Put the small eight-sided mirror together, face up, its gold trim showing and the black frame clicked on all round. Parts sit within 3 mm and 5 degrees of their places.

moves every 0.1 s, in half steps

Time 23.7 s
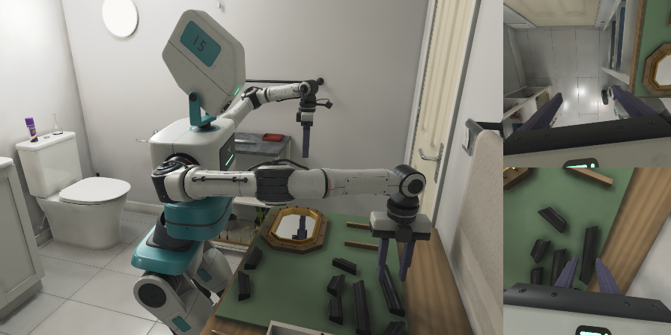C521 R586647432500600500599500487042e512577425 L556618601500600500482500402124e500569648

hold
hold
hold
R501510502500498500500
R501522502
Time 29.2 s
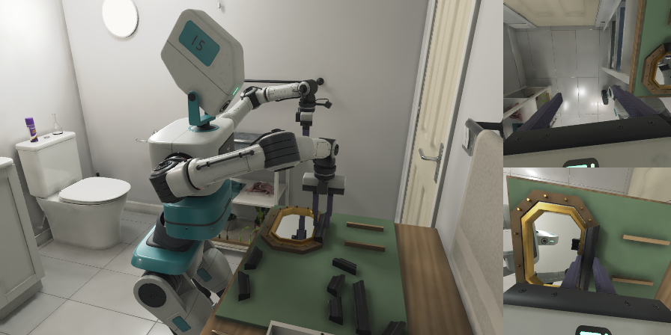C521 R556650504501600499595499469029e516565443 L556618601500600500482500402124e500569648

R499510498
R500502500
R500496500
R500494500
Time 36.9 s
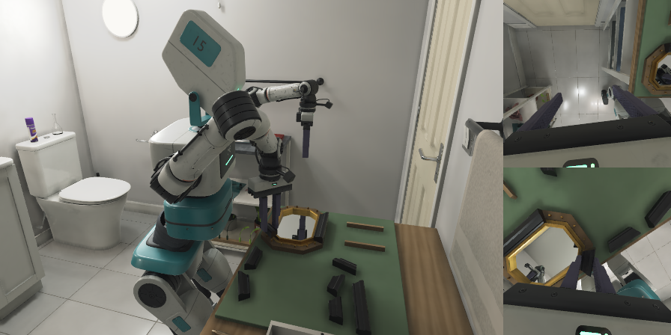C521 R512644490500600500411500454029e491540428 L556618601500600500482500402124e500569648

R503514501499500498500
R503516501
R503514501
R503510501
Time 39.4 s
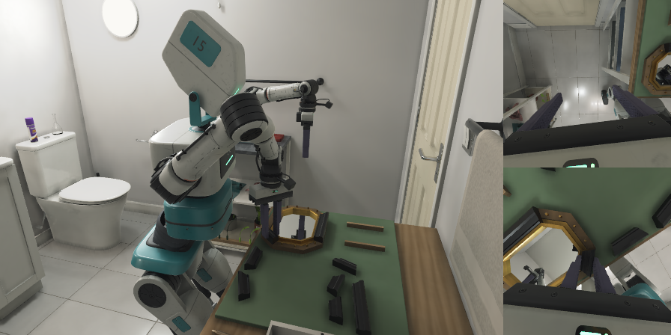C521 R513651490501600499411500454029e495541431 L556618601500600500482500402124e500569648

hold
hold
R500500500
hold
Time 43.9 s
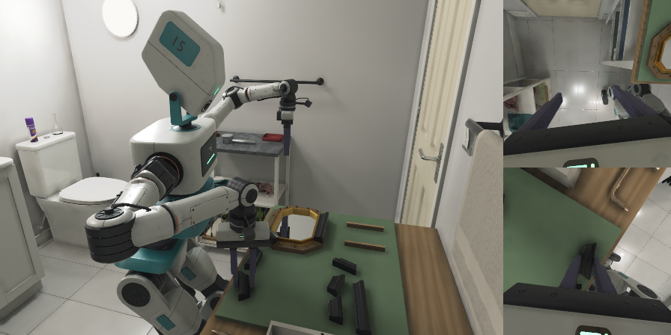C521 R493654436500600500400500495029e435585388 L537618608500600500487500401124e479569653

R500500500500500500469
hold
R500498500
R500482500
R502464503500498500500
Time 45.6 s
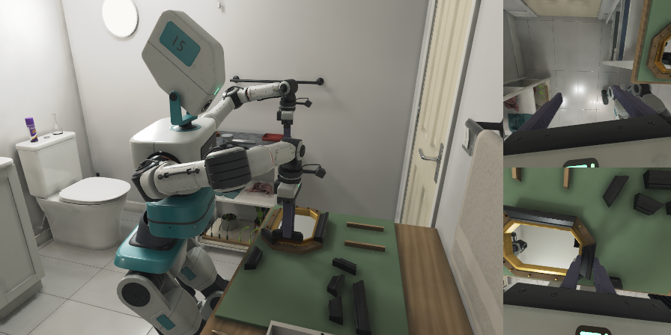C521 R526643480500600500469500405029e487565417 L537618608500600500487500401124e479569653

hold
hold
hold
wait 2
R501508497
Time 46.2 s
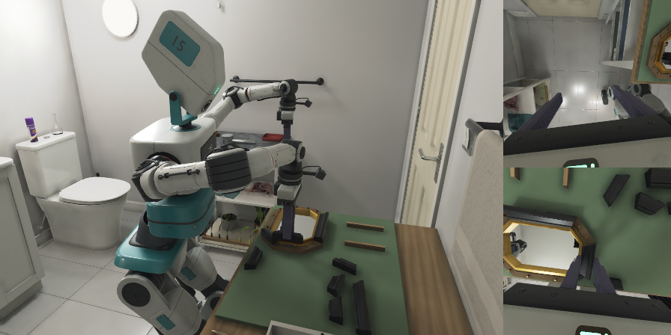C521 R526644480500600500469500405029e487566417 L537618608500600500487500401124e479569653

R501516497499500498500
R500516500
R501512502
R501510502
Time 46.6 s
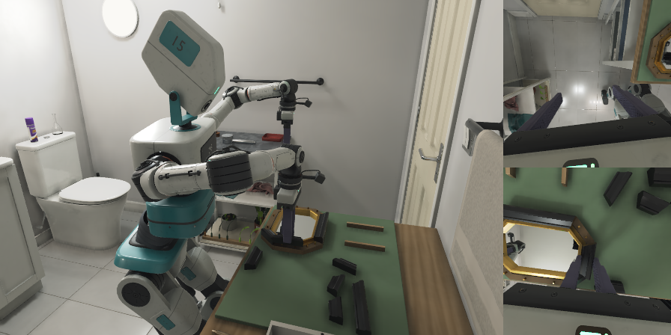C521 R526648480501600500470500405029e488567416 L537618608500600500487500401124e479569653

R501508502
R501506502
R501504502
R500508500
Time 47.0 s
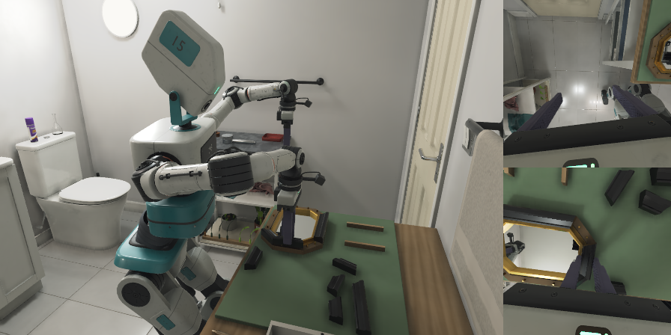C521 R527649480501600500469500405029e488567417 L537618608500600500487500401124e479569653

R500512500
R500518500
R500522500
R499530498
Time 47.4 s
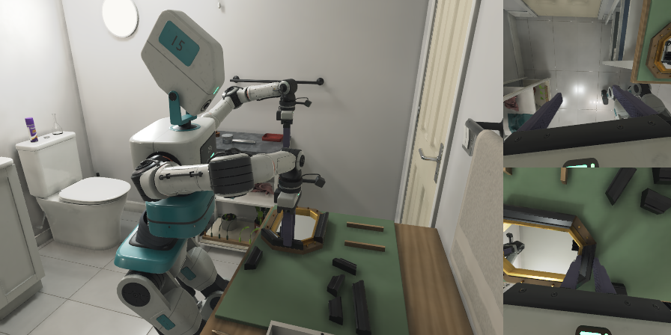C521 R527650480501600500469500405029e489568417 L536618609500600500487500401124e479569653

R499536498
R499538498
R499534498
R499524498
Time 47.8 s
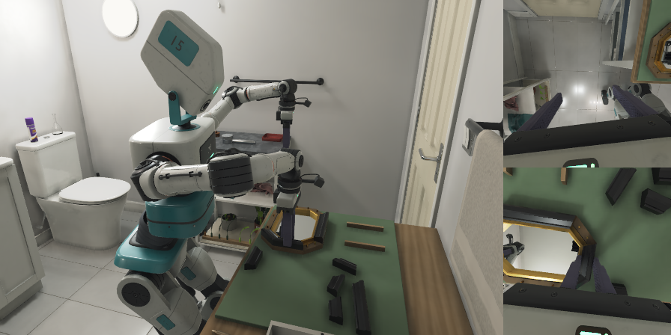C521 R527651480502600499469500405029e489569417 L536618609500600500487500401124e479569653

R499512498
R499502498
R499496498
R499494498
hold
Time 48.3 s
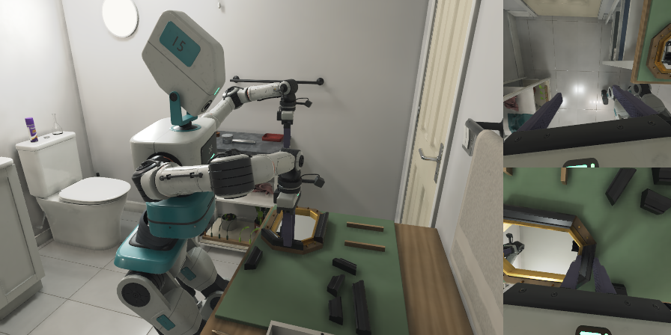C521 R527651480501600499470500405029e488569417 L537619608500600500487500401124e479569653

R500494500499500503500
hold
hold
R498498501
hold
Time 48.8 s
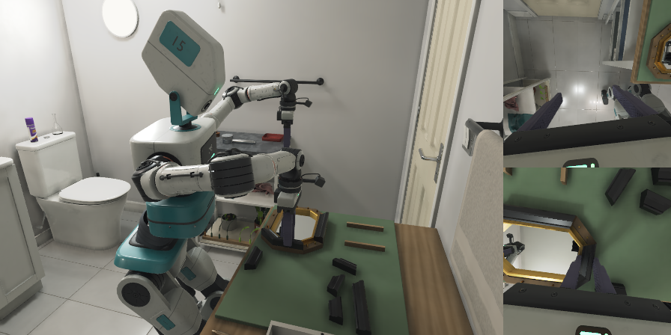C521 R527650480501600499470499405029e489568417 L537618608500600500487500401124e479569653

R498502501
R500504500501500502510e499496503
R500504500
hold
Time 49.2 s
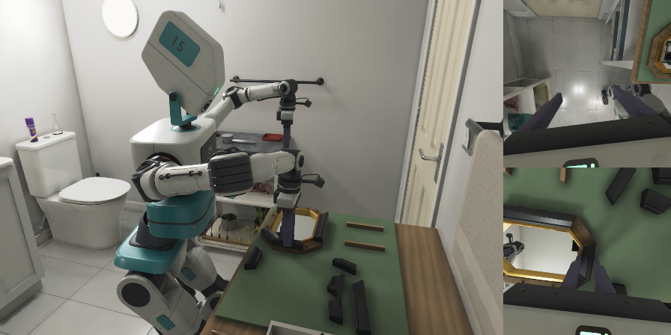C521 R527651480501600500469500405029e488568417 L537618608500600500487500401124e479569653

hold
R500500500
R500484500
R502468496500502500503
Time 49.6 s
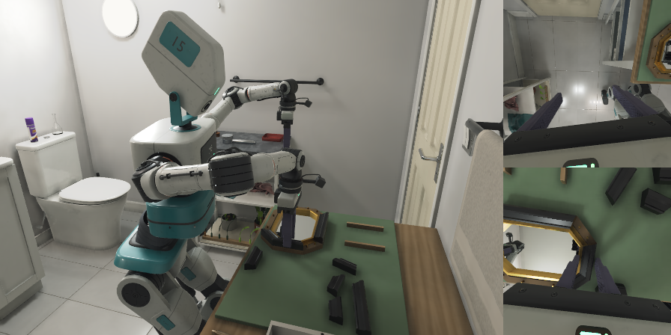C521 R527649480500600500470500405039e488567417 L537618608500600500487500401124e479569653

R511456476500516500500
R526452451500532500500
R546462423500550500500
R559476399500566500500
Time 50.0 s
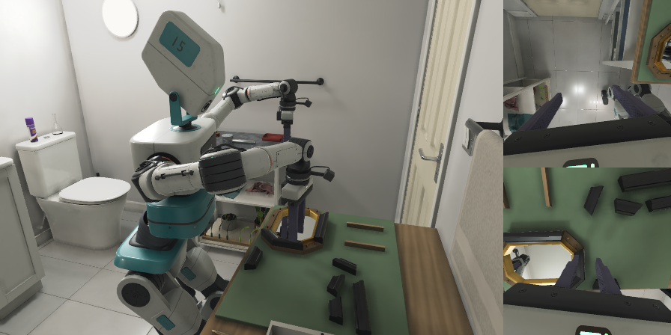C521 R533640470500600500448500415042e483565413 L537618608500600500487500401124e479569653

R563490387500574500500
R567498385500578500500
R568500384498578501500e501506497
R568502384497576499500e508504505
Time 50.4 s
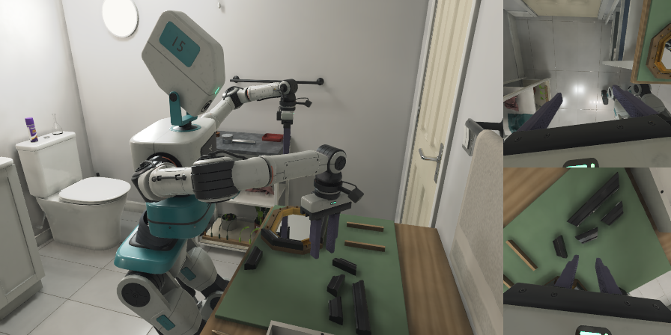C521 R547638444499600501409500458042e481567410 L537618608500600500487500401124e478569653

R566508387499574498500e515510509
R562516392499572498500
R552528413497558499500
R539534438497542499500
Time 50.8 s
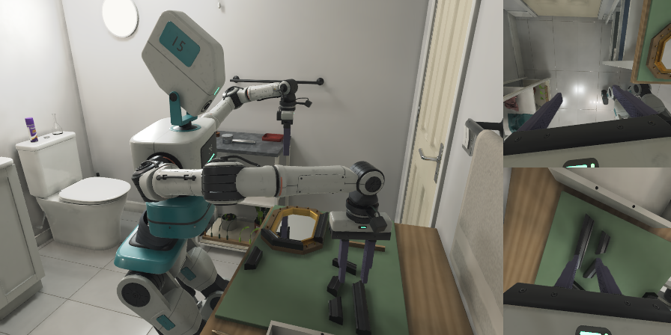C521 R560642421499600501400499510042e486571413 L537618608500600500487500401124e479569653

R524530466497524499500
R509522487
hold
R500504500499500498500
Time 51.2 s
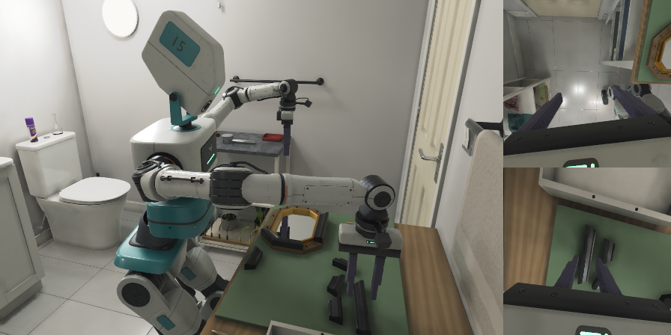C521 R563646416499600500402499521042e488574414 L537618608500600500487500401124e479569653

hold
hold
R501500502
hold
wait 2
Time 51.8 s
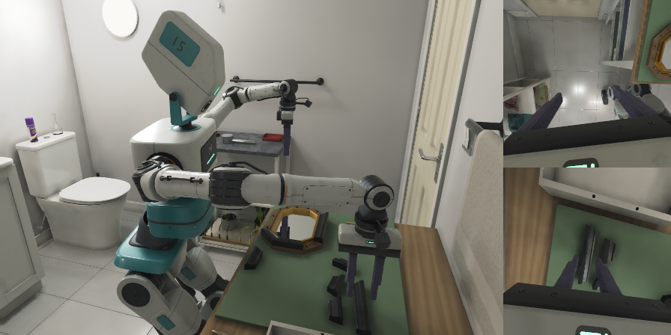C521 R563647416500600500402500521042e488574414 L537618608500600500487500401124e479569653

R501512502
R503524501500498500500
R502530499
R502528499
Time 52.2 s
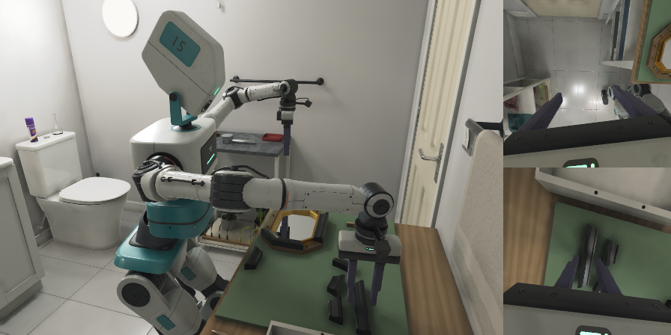C521 R564652416500600500402500520042e489576414 L537618608500600500487500401124e479569653

R500522500
R500514500500500500460
R500506500500500500460
R500502500500500500460
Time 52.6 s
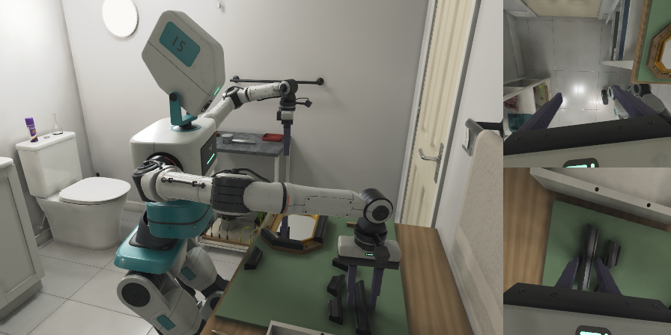C521 R564654416500600500402500520030e489578414 L537618608500600500487500401124e479569653

R500500500499500498460
hold
R500500500500500500500
R500498500
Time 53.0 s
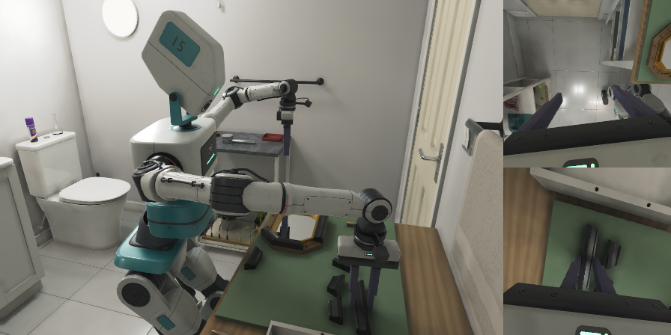C521 R563654416500600500402500520029e489577414 L537618608500600500487500401124e479569653

R500482500
R501464502
R497448507500494500500
R492442517500486500500
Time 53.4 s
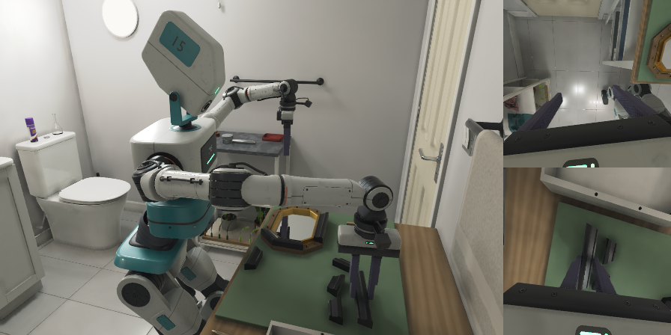C521 R563646417500600500401500516029e488575414 L537618608500600500487500401124e479569653

R483448537500468500500
R472460558501450502500
R461478577501434502500
R453494591500422500500
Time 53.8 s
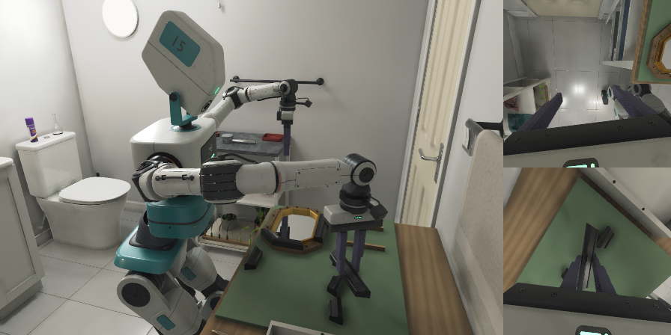C521 R556639432501600500403500474029e484569412 L537618608500600500487500401124e479569653

R450500600500412500500e490486495
R450500607501406502500e498486504
R447500611501406502500
R446500610501406502500
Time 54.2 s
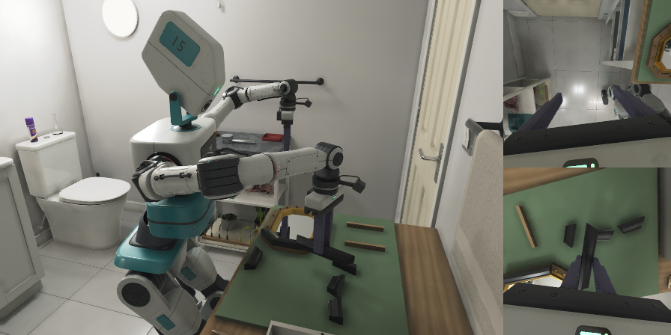C521 R545639456501600499445500417029e483567412 L537619608500600500487500401124e479569653

R448500609501406502500
R446500610501406502500
R446500610501404502500e528490537
R446500610501404502500
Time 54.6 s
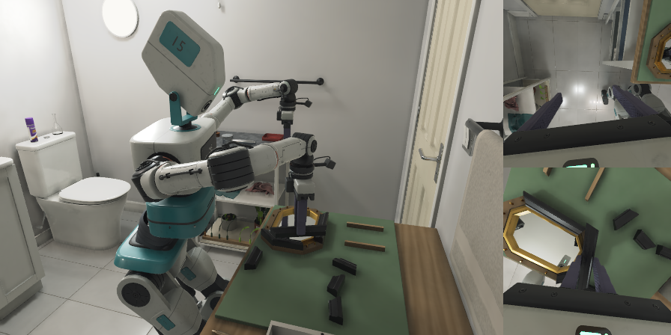C521 R533639480501600499516499401029e488565418 L537619608500600500487500401124e479569653

R448500609501406502500
R450500607501408502500
R451500602501414502500
R454500593501420502500
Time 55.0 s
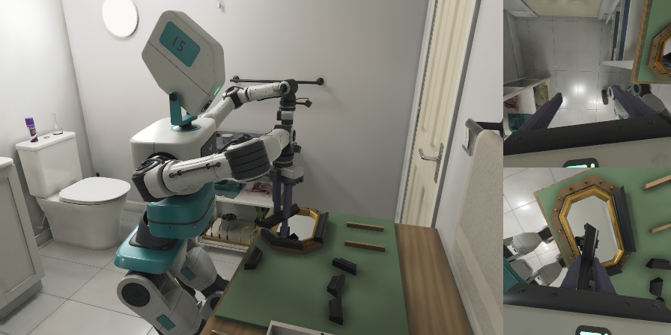C521 R521639504500600499575499434029e497565431 L537618608500600500487500401124e479569653

R462502578503430501500
R470506564503444501500e520502547
R480514543501462502500
R488522526501478502500
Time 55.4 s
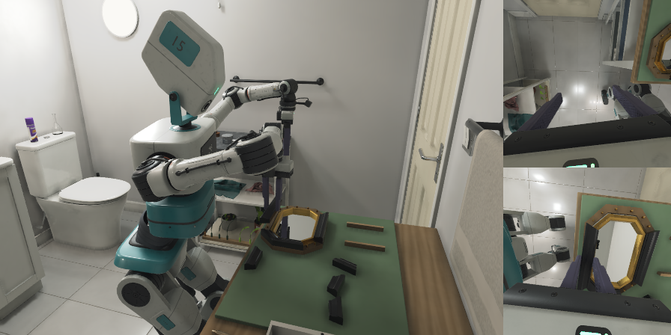C521 R515641516500600500594500467029e502566442 L537618609500600500487500401124e479569653

R495524510
R498518501502498499500
R500508500
hold
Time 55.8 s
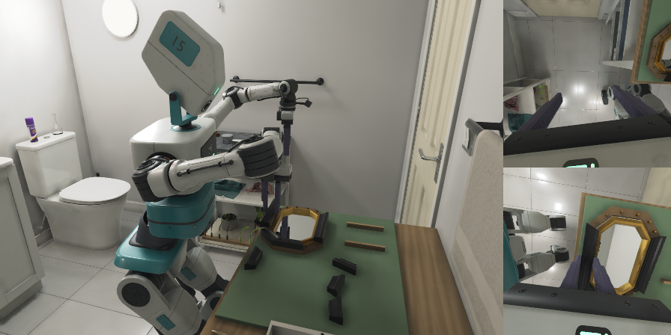C521 R515644517500600500595500470029e503568443 L537618608500600500487500401124e479569653

hold
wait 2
R501506497
R500512496497500499500
R501514497
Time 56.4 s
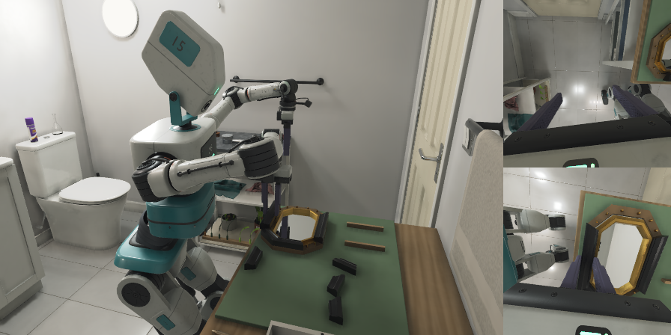C521 R515646516500600499595499470029e503568443 L537618608500600500487500401124e479569653

R502512499
R502510499
R502506499
R502504499
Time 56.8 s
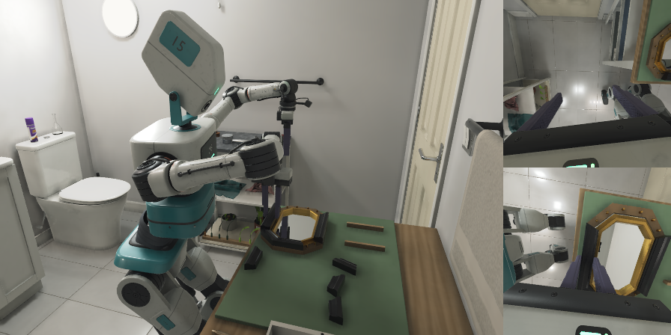C521 R515648516500600499595500470029e504569443 L537618608500600500487500401124e479569653

R503504501
R503508501
R500512500
R499518498
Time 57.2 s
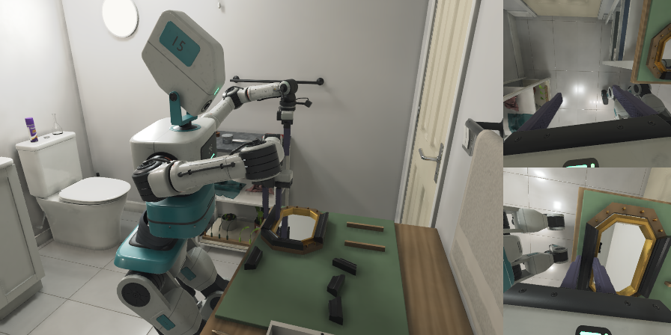C521 R516650516500600499595499470029e504570443 L537618608500600500487500401124e479569653

R499522498
R500528500
R500534500
R500534500
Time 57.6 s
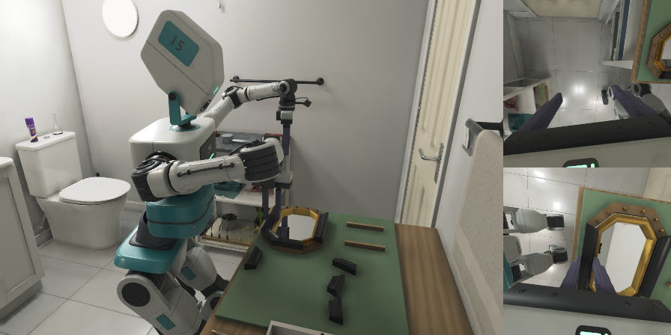C521 R516650516501600500595499469029e504571443 L536618608500600500487500401124e479569653

hold
R500522500
R500510500
R500502500
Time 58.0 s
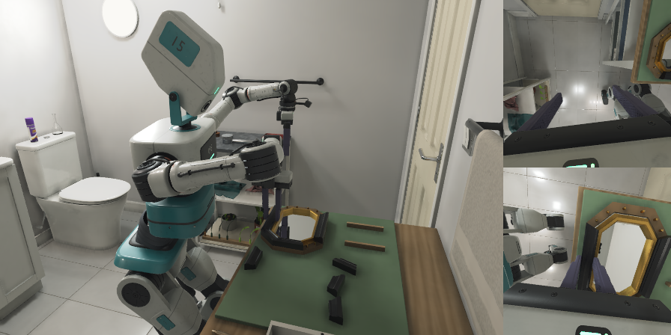C521 R516650516501600499595499469029e504571443 L537619608500600500487500401124e478569653

R500494500
hold
R500494500
hold
hold
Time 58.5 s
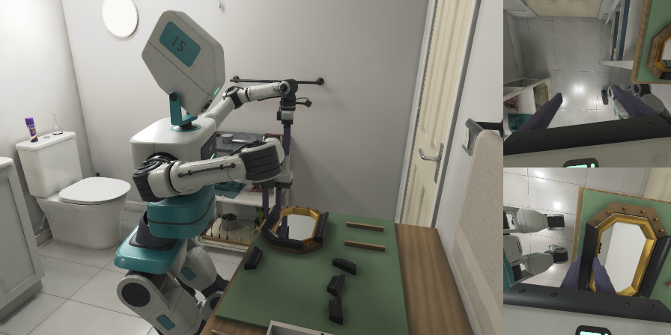C521 R516650516500600500595500469029e504571443 L537618608500600500487500401124e479569653

R500500500
R500504500500498500510
R500504500500498500509
R500502500
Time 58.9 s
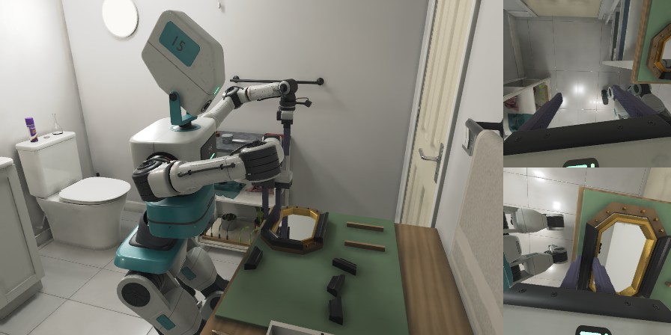C521 R516650516501600499595499470031e504571443 L537618608500600500487500401124e479569653

hold
hold
hold
R500498500500500500504
R499484498
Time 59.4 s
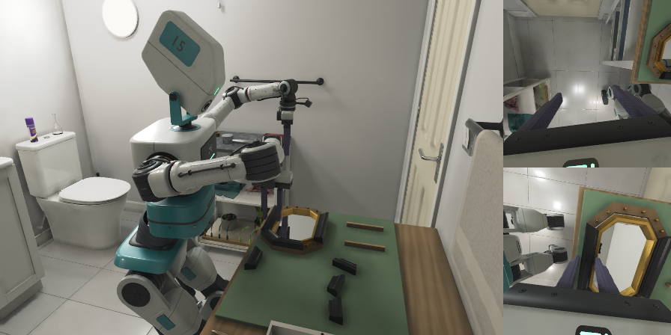C521 R516650516501600500595499470038e504571443 L537618608500600500487500401124e479569653

R497466492
R487456461
R476452425e459474424
R468464393501502502500e442484397
